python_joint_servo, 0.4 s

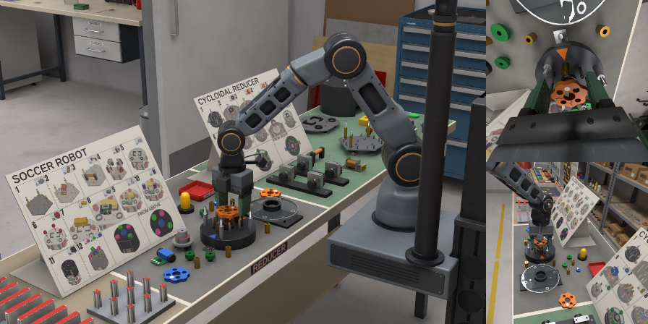R joints -33 25 108 0 47 127, 429 235 81, 0 0 -100, -100 7 0, 61. Torso joints 490. Base. Camera -544 1677 899, 51 -78 -37, -84 -54 -2
arm.servo_j([-0.569, 0.442, 1.876, -0.003, 0.826, 2.213])
arm.gripper.move(0.061)
torso.move(0.490)
base.move(0.000, 0.000, 0.000)

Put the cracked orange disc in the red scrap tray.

arm.servo_j([-0.509, 0.424, 1.738, -0.054, 1.010, 2.056])
arm.gripper.move(0.055)
